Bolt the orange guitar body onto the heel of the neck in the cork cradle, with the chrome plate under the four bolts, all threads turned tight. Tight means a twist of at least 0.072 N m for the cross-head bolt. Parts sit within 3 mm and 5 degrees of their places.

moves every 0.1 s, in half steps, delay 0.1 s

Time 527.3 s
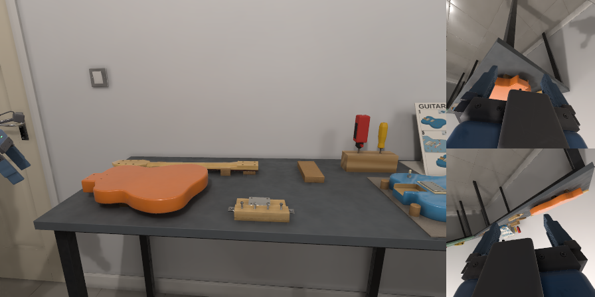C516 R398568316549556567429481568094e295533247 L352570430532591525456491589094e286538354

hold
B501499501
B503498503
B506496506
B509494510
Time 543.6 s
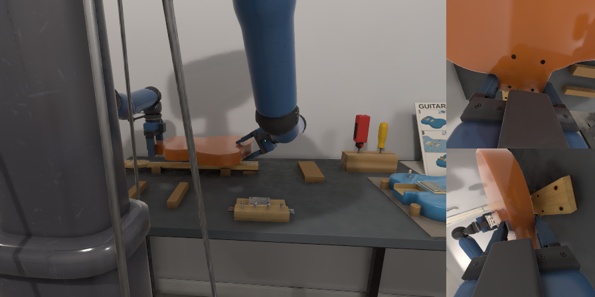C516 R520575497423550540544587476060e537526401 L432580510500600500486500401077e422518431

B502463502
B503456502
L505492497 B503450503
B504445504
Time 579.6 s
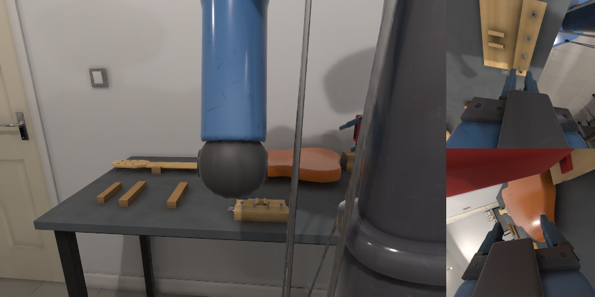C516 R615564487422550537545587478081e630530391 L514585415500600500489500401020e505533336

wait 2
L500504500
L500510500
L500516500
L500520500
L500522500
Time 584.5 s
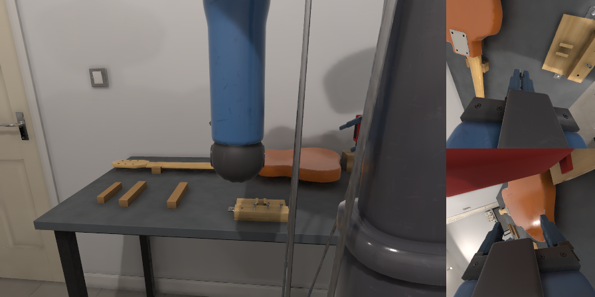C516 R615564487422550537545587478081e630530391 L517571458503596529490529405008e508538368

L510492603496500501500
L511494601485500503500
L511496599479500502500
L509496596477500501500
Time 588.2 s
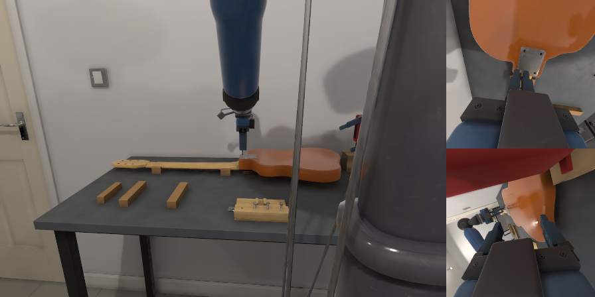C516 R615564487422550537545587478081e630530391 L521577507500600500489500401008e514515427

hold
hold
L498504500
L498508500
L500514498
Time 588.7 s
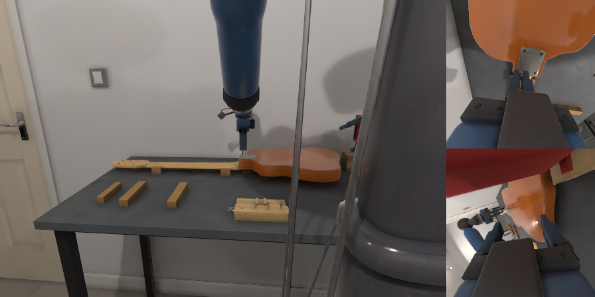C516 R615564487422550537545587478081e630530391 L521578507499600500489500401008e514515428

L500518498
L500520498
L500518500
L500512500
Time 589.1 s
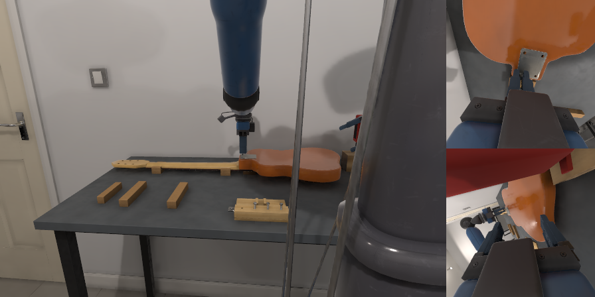C516 R615564487422550537545587478081e630530391 L521582507499600500489500401008e514514428

L500506500500500500513
hold
hold
hold
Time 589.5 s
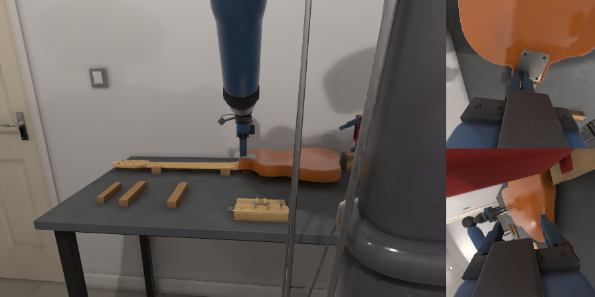C516 R615564487422550537545587478081e630530391 L521583507499600500489500401017e514514428

hold
hold
L500498500
L498492498
L500486490504500499500
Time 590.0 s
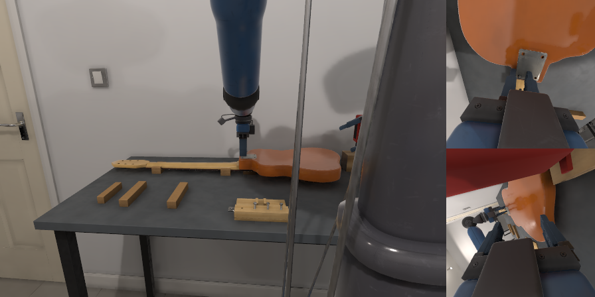C516 R615564487422550537545587478081e630530391 L521582507499600500489500401021e514515428

L501482476508500500500
L502482455513500499500
L501482439517500498500
L503488421521500498500
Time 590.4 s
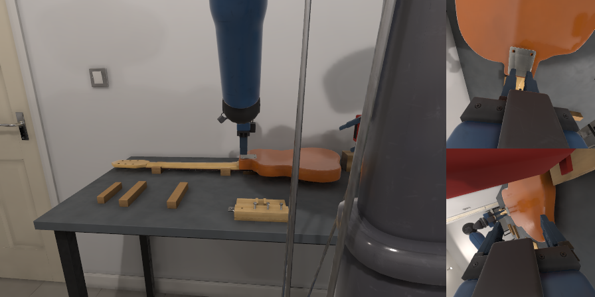C516 R615564487422550537545587478081e630530391 L521579498501600509489509401021e513525413

L504492409523500499500
L503494404525500497500
L503494404523500497500
L504498400517500498500
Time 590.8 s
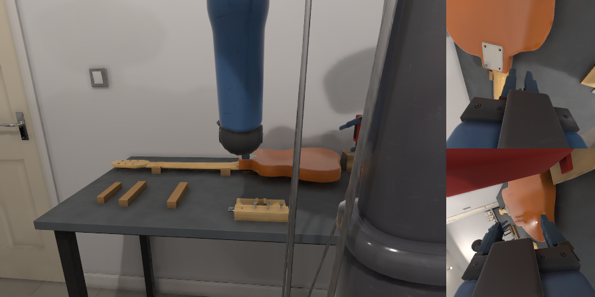C516 R615564487422550537545587478081e630530391 L522577478502596527490527404021e510537384

L502502398508500500500
L502506396498500502500
L504510397489500502500
L505512395482500500500
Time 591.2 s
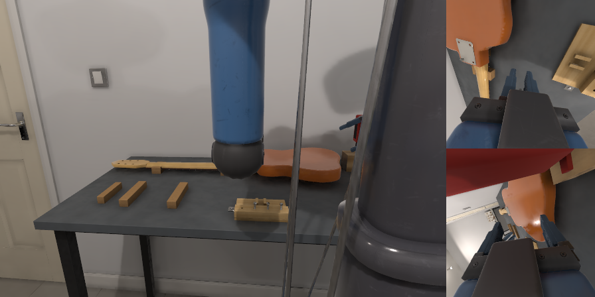C516 R615564487422550537545587478081e630530391 L522578455502596528490528404021e507538362

L503514392477500501500
L503514392475500503500
L503514394475500503500
L502514400477500501500
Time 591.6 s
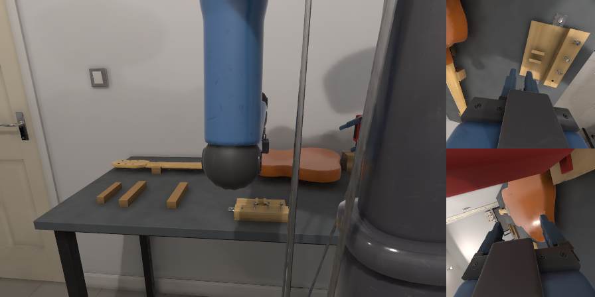C516 R615564487422550537545587478081e630530391 L523581432500599511490511401021e504537349

L501516412482500500500
L501516433488500499500
L499514451492500500500
L499510469
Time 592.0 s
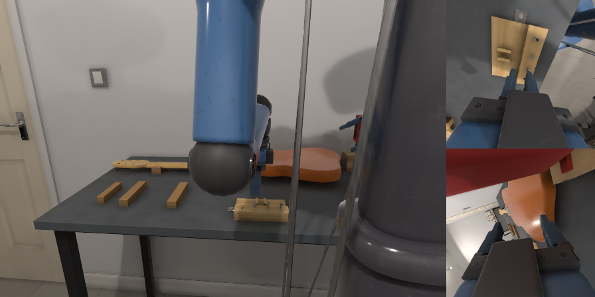C516 R615564487422550537545587478081e630530391 L523584416500600501490501401021e500534340

L499508485
L501504494
L500500498
hold
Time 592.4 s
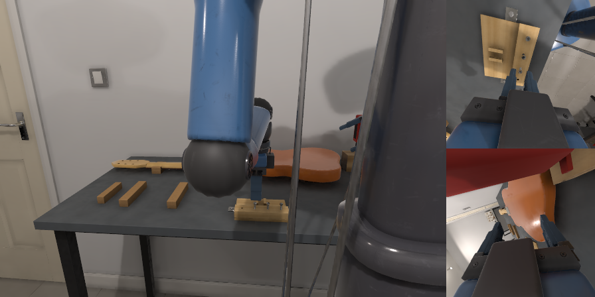C516 R615564487422550537545587478081e630530391 L523585414500600500490500401021e499533338

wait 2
L500504500
L500510500500502500500
L500516500
L500520500
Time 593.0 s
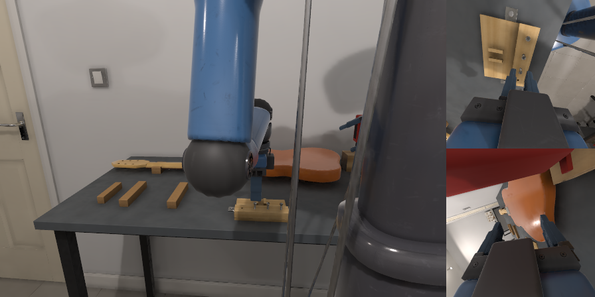C516 R615564487422550537545587478081e630530391 L523586414500600500489500401021e499533338

L500522498
L500518498
L500512500
L500508500
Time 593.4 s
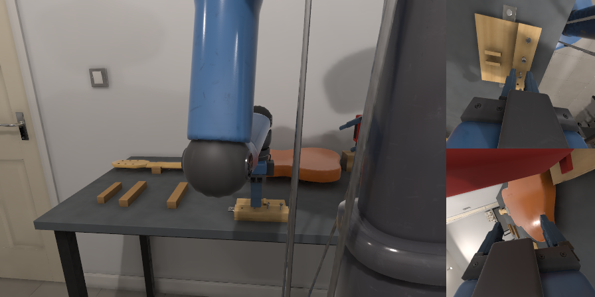C516 R615564487422550537545587478081e630530391 L523591414500600500489500401021e499533338

hold
hold
L500498500500500500479
hold
hold
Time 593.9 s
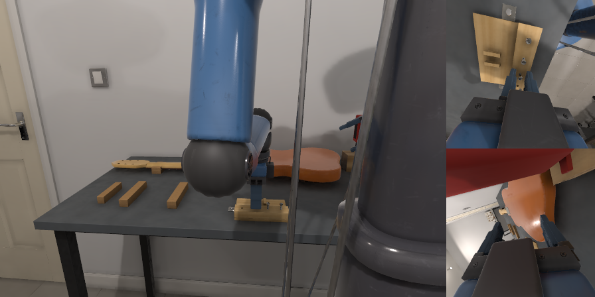C516 R615564487422550537545587478081e630530391 L523591414500600500489500401021e499533338

hold
hold
hold
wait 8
L500496500
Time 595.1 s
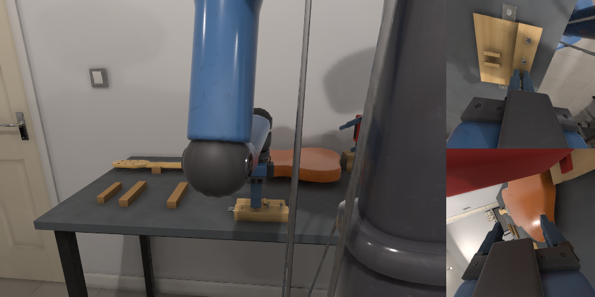C516 R615564487422550537545587478081e630530391 L523591414500600500489500401008e499533338

L500486500
L500476500
L500470500
L500468500
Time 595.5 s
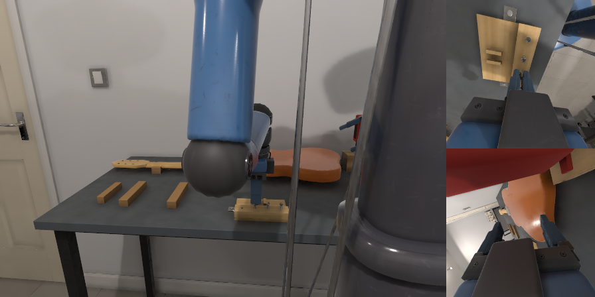C516 R615564487422550537545587478081e630530391 L523587414500600500489500401008e499533338

L500474500
L500484500
hold
L500498500
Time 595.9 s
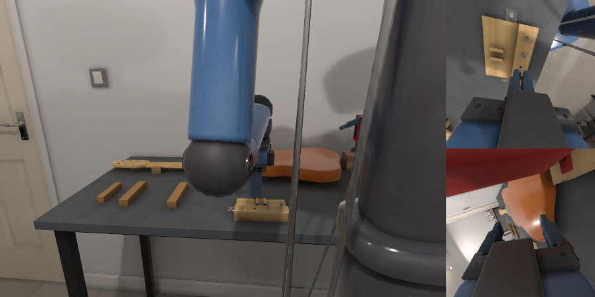C516 R615564487422550537545587478081e630530391 L523583414500600500489500401008e499533338

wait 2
L501494506
L501486515
L503480533502500498500
L507474553506500499500
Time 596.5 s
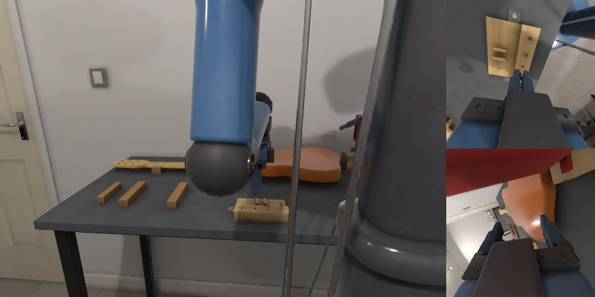C516 R615564487422550537545587478081e630530391 L523580418500600501489501401008e501535342

L509472572511500498500
L511470588517500498500
L511472601524500495500
L512476605528500496500
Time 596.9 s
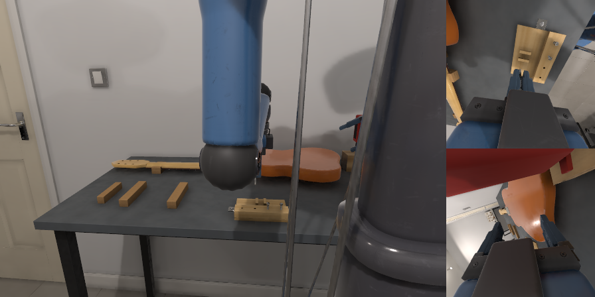C516 R615564487422550537545587478081e630530391 L525574437503599513489513401008e505537354

L513480607528500496500
L513482607526500495500
L512484605517500498500
L512486603506500499500
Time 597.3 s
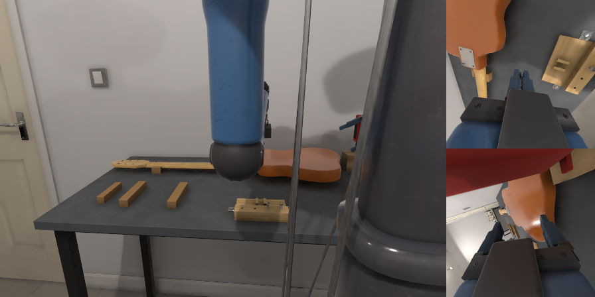C516 R615564487422550537545587478081e630530391 L528570460505596529489530405008e508538368

L514490602494500501500
L515494600485500503500
L513496597481500504500
L512496595479500503500
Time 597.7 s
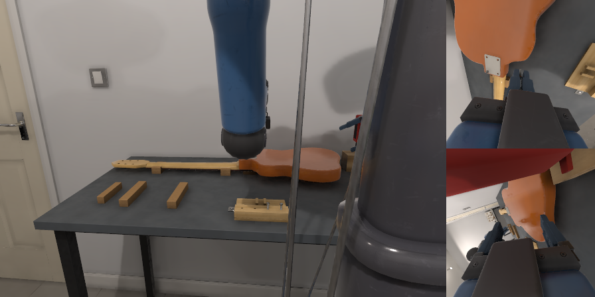C516 R615564487422550537545587478081e630530391 L531569482504598520489520403008e514534395

L511496590477500503500
L510498584479500503500
L509504572483500504500
L504508554487500503500
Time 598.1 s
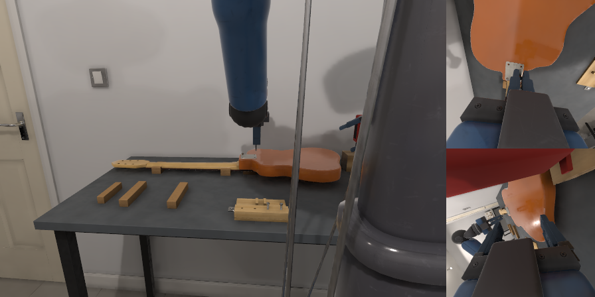C516 R615564487422550537545587478081e630530391 L534569501501600504489504401008e518520420

L501510533492500500500
L498510516
L499506506500500500500
L498504500
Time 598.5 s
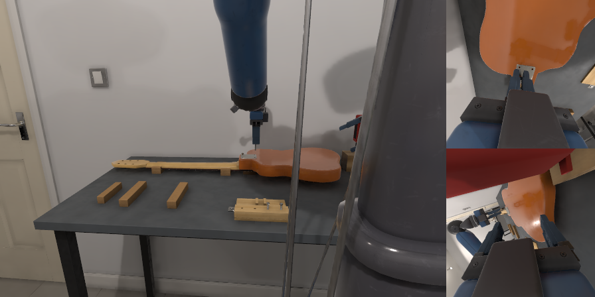C516 R615564487422550537545587478081e630530391 L534571506500600500489500401008e519514427

L500502498
hold
hold
hold
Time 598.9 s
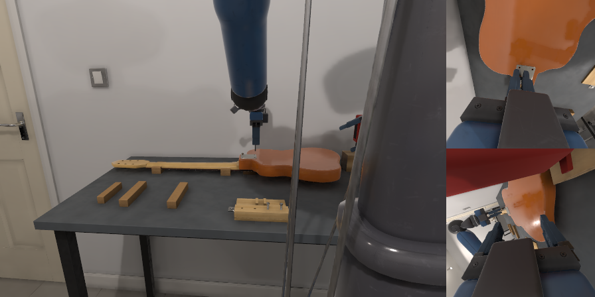C516 R615564487422550537545587478081e630530391 L534572506500600500489500401008e519515427

hold
L498504500
L498508502
L496512501
L496516501
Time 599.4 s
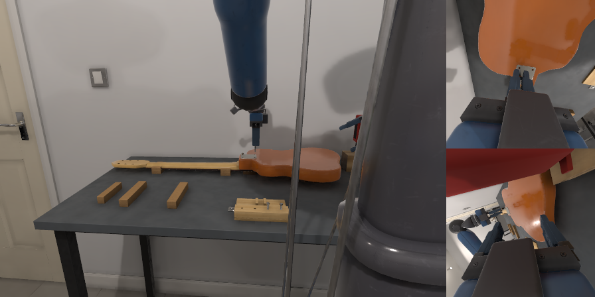C516 R615564487422550537545587478081e630530391 L533573506500600500489500401008e519514427

L498518502
L500514502
L500510500
L500506500
